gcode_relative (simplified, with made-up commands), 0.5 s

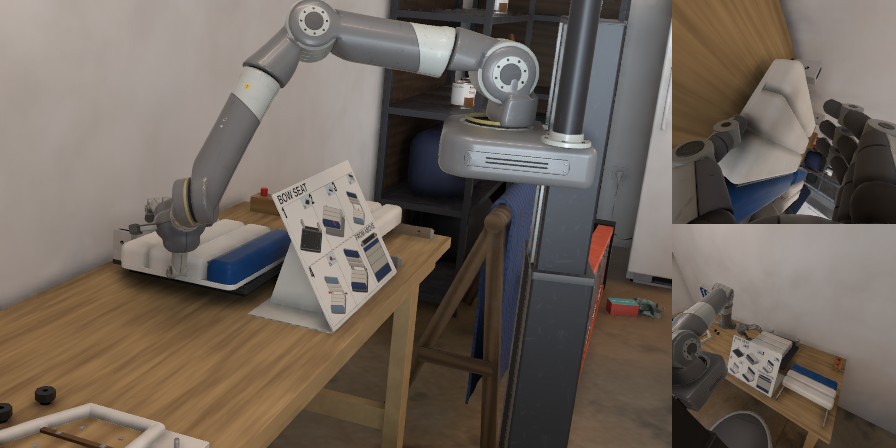R 712 87 124, 44 -71 -55, 32 -45 83, 100, tips 0 -63 176, 30 60 178, 0 60 178, -30 60 178. Base. Camera 137 1715 679, 13 -95 -28, -99 -15 7

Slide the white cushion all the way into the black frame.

G91 G1 X-9.5 Y-41.2 Z1.0 A0.0 B0.0 C0.0 S98.9
M100 (thumb) 0.0 0.5 -1.1
